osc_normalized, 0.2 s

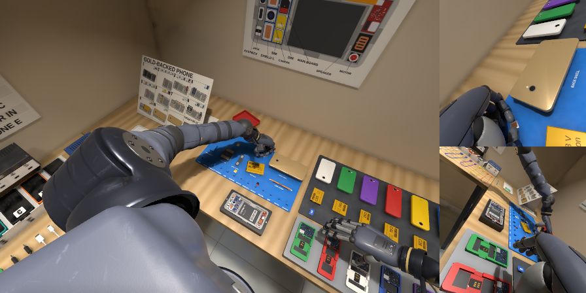R 460 -65 89, -4 26 -97, -13 96 26, 96, tips 15 -12 123, 21 106 124, 4 106 125, -13 107 122, -28 104 102. L 586 343 -5, -2 -12 -99, -96 28 -2, 1, tips 18 -34 106, 18 -57 108, 7 -43 71, -9 -40 64, -21 -39 57. Base. Head 51 51. Camera 97 59 716, 39 49 -78, 78 -62 0

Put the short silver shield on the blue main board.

[0.000, 0.000, 0.000, 0.000, 0.000, 0.000, -1.00, 0.000, 0.000, 0.000, 0.000, 0.000, 0.000, 0.000, 0.000, 0.000, 0.000, 0.000, 0.000, 0.000, 0.000, 0.000, 0.003, -0.003, 0.045, 0.000, 0.000, 0.000, 1.00, 0.000, 0.000, 0.000, 0.000, 0.000, 0.000, 0.000, 0.000, 0.000, -0.006, 0.000, -0.010, -0.001, -0.006, 0.001, 0.000, 0.000, 0.000, 0.000, 0.000]
